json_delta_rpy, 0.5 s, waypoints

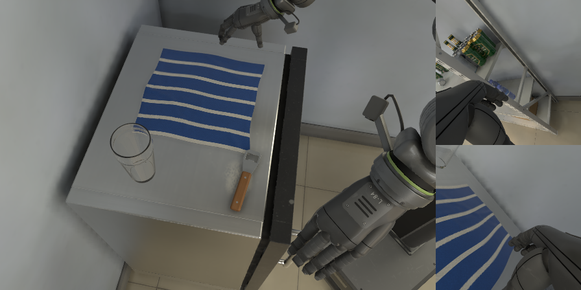R 316 -573 115, 5 -11 -99, 80 -60 10, 81, tips 13 -10 103, 18 89 104, 3 90 105, -11 90 102, -24 88 86. L 564 -73 319, 0 0 -100, -100 0 0, 81, tips 13 10 103, 18 -89 104, 3 -90 105, -11 -90 102, -24 -88 86. Camera 758 -43 775, -29 -41 -87, -83 56 1

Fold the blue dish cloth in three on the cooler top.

{"right": {"position": {"x": -41.6, "y": 3.8, "z": -64.6}, "rotation": {"roll": 6.4, "pitch": 3.0, "yaw": -0.1}, "thumb": {"thumb_x": 0.0, "thumb_y": 0.1, "thumb_z": 0.0}, "index": {"index_x": 0.0, "index_y": -0.1, "index_z": 0.0}, "ring": {"ring_x": 0.0, "ring_y": -0.1, "ring_z": 0.0}}, "left": {"position": {"x": 0.2, "y": 0.2, "z": -0.3}}}
